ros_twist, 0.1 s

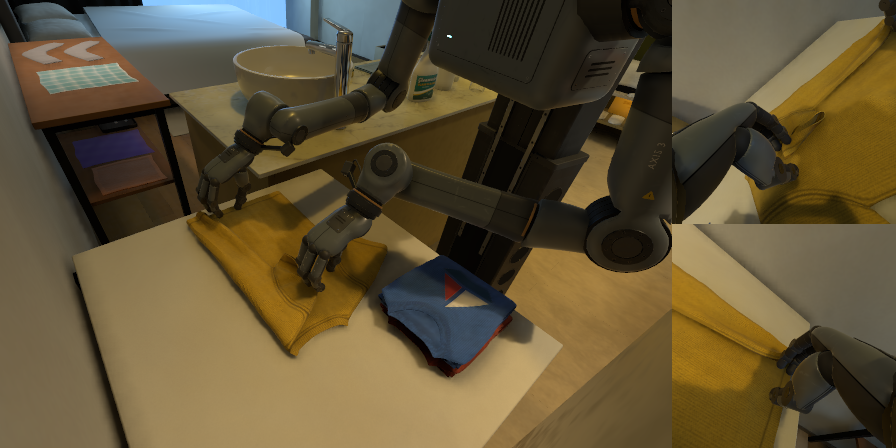R 537 -198 810, 10 2 -99, 97 21 10, 29, tips 17 24 124, 26 70 125, 6 70 125, -15 70 121. L 425 50 807, 9 3 -100, -97 -22 -9, 30, tips 17 -24 124, 26 -70 125, 6 -70 124, -15 -70 121. Base. Camera 615 430 1274, -38 -67 -64, -89 45 6

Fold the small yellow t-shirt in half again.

right_twist: {linear: {x: -0.015, y: -0.008, z: 0.017}, angular: {x: 0.00, y: 0.00, z: 0.00}}
right_gripper: {position: 0.029}
right_thumb: {thumb_x: 0.000, thumb_y: 0.000, thumb_z: 0.000}
right_index: {index_x: 0.000, index_y: 0.000, index_z: 0.000}
right_middle: {middle_x: 0.000, middle_y: 0.000, middle_z: 0.000}
right_ring: {ring_x: 0.000, ring_y: 0.000, ring_z: 0.000}
left_twist: {linear: {x: -0.013, y: -0.008, z: 0.020}, angular: {x: 0.00, y: 0.00, z: 0.00}}
left_gripper: {position: 0.030}
left_thumb: {thumb_x: 0.000, thumb_y: 0.000, thumb_z: 0.000}
left_index: {index_x: 0.000, index_y: 0.000, index_z: 0.000}
left_middle: {middle_x: 0.000, middle_y: 0.000, middle_z: 0.000}
left_ring: {ring_x: 0.000, ring_y: 0.000, ring_z: 0.000}
cmd_vel: {linear: {x: 0.000, y: 0.000}, angular: {z: 0.00}}
